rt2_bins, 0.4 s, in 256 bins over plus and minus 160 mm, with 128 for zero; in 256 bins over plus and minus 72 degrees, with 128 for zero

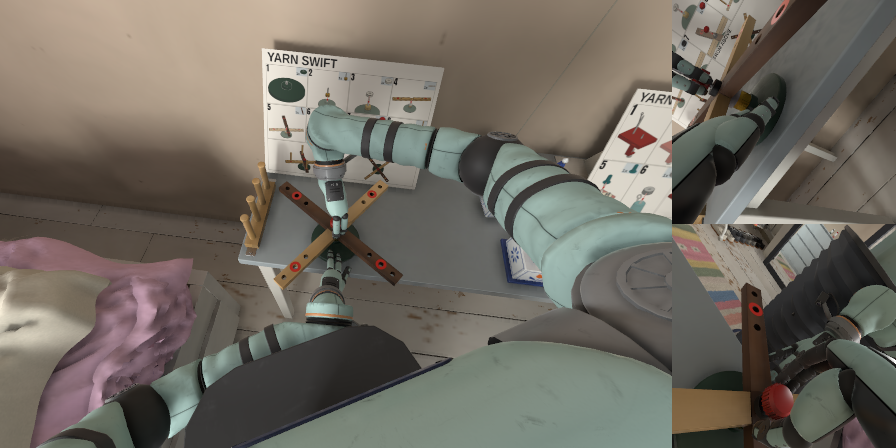R 417 -151 94, 0 0 -100, -98 20 0, 38, tips 12 14 104, 17 65 105, 3 65 105. L 302 -91 0, 10 11 -99, -90 44 -4, 25, tips 47 -87 63, 23 -121 81, 4 -129 86. Base. Camera 111 -17 671, 46 -20 -87, -33 -94 4

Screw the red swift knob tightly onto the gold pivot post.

0 129 129 128 129 128 163 154 128 130 128 128 127 128 128 127 128 128 128 128 128 128 128 224 128 128 128 128 128 128 128 128 128 128 128 128
